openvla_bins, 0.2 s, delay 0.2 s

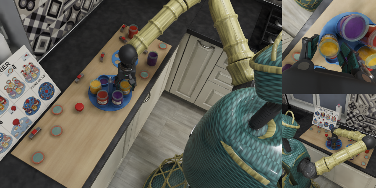R -81 -45 1269, -11 55 83, -99 -2 -12, 67. Base. Camera 2036, 11 -54 -83

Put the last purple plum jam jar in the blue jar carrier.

136 113 122 127 138 140 173 128 128 128
